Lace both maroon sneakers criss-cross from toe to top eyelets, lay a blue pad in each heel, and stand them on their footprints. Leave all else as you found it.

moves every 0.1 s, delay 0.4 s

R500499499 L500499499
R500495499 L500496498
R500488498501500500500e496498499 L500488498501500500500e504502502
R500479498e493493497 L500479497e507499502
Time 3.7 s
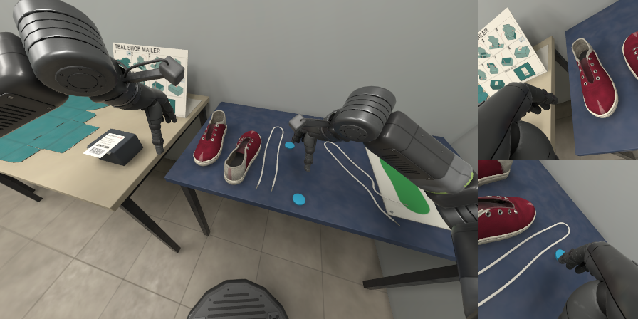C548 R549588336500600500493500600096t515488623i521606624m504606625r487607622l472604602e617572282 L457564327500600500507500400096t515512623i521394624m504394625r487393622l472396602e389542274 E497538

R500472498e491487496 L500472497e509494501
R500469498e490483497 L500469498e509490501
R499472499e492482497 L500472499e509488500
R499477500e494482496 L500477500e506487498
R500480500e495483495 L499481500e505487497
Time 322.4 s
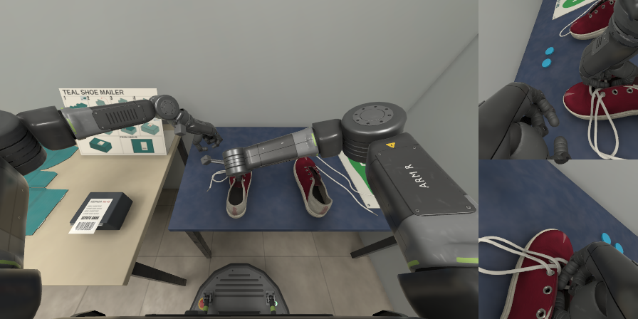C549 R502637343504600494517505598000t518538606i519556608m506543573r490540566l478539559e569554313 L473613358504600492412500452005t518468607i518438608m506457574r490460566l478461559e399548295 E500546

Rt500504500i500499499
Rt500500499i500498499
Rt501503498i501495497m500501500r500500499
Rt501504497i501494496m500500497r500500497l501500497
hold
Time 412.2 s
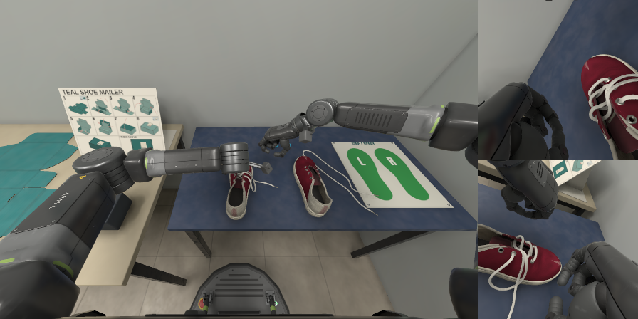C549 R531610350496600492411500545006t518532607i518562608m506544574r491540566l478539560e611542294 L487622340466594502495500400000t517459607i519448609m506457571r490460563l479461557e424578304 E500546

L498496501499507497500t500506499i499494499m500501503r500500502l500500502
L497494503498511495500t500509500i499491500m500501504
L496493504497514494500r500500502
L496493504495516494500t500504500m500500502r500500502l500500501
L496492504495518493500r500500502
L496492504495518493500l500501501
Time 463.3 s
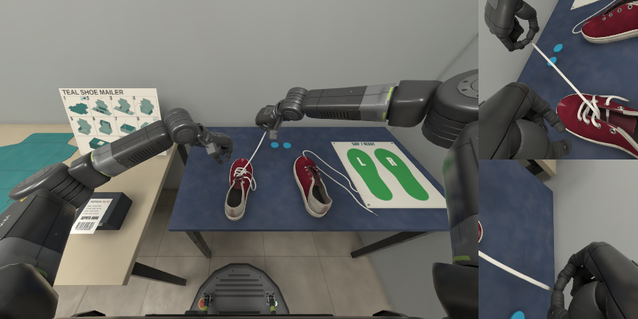C549 R530608383524591535418500557000t518540607i519552609m507544565r490542557l478541552e592535304 L488614345503600497431500428002t515466625i516441626m506456574r490460566l479461560e402580292 E500546

L513506491502481502500
L514506490503480502500
L513507491503481501500
L511512493502484501500e523509505
L507518496501489501500e516509502
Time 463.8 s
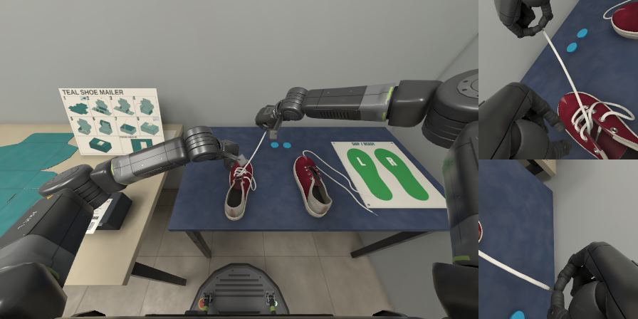C549 R530608383524591535418500557000t518540607i519552609m507544565r490542557l478541552e592535304 L495617341500600502459502409002t515466625i516441626m506456574r490460566l479461560e410585295 E500546

L504521498501494501500e509510499
L501521499e503510496
L499516500
L499513499
L500509499
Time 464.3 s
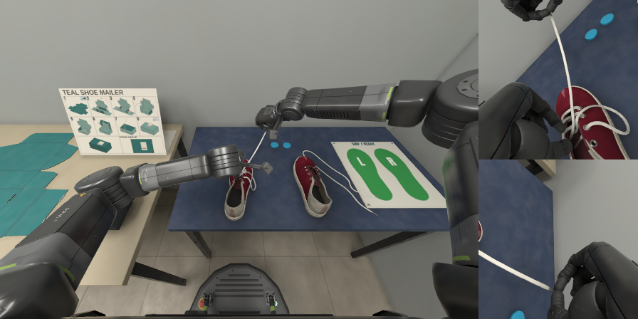C549 R529608383524591535418500557000t518540607i519552609m507544565r490542557l478541552e592535304 L500623338497600505487505401002t515466625i516441626m506456574r490460566l479461560e421590298 E500546

L500507500
L499504500
hold
hold
L500499499
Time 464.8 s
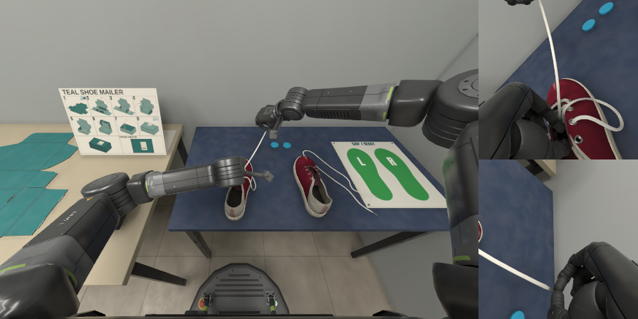C549 R530608383524591535418500557000t518540607i519552609m507544565r490542557l478541552e592535304 L501631338497600506488505401002t515466625i516441626m506456574r490460566l479461560e422593296 E500546

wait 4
L500499499503500499500t500500499
L500500499505500499500
L499501499505500499500
L499502499504500499500
hold
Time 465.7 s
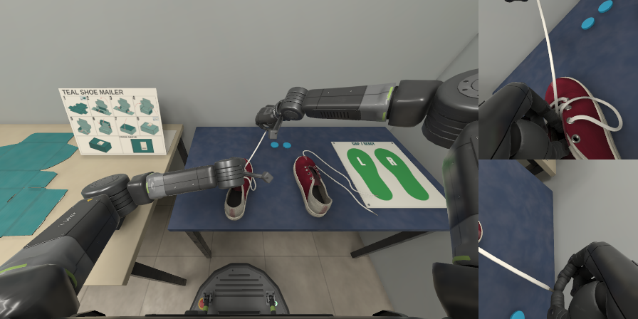C549 R530608383524591535418500557000t518540607i519552609m507544565r490542557l478541552e592535304 L501632338497600506488505401002t515466625i516441626m506456574r490460566l479461560e422594296 E500546

L500500499t500500501
Lt500500501
hold
hold
L500499500497499501500
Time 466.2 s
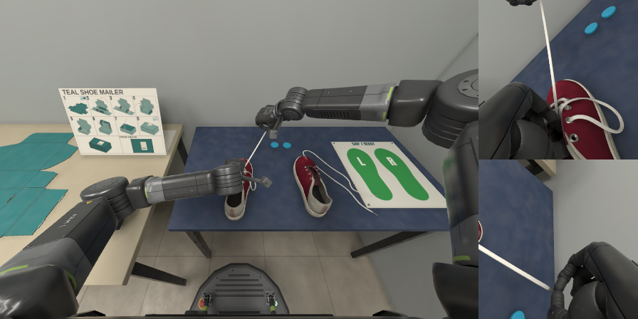C549 R530608383524591535418500557000t518540607i519552609m507544565r490542557l478541552e592535304 L501633338498599512488512401001t515465624i516441626m506456574r490460566l479461560e420595295 E500546

L501499500494499501500
L502499500493500501500
L501499499494500501500
L501498499496500500500
hold
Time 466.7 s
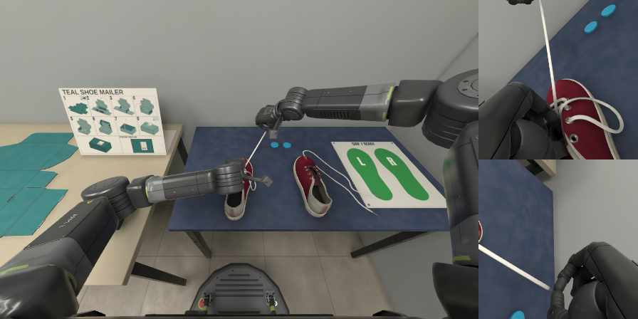C549 R530608383524591535418500557000t518540607i519552609m507544565r490542557l478541552e592535304 L501633338497600510489509401001t515465625i516442626m506456574r490460566l479461560e421595295 E500546

hold
Lt500496500i500503500
Lt500494500i500506500
Lt500494500i501506500
Lt500494499i501506499
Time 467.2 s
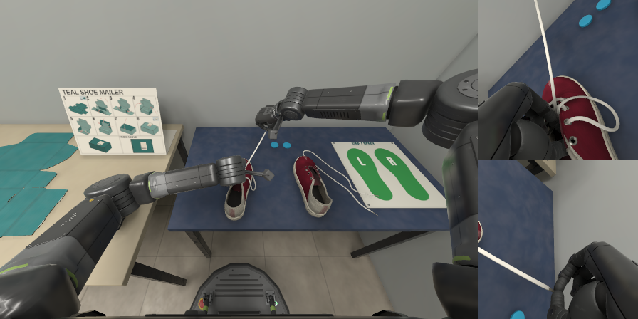C549 R529608383524591535418500557000t518540607i519552609m507544565r490542557l478541552e592535304 L502633338497600502489502401001t515465625i516442626m506456574r490460566l479461560e423594296 E500546

Lt500492499i501507498
hold
Lt500495499i500503499
Lt501493497i502508497m500500499r500500499l500500499
Lm500500497r500500497l500500497
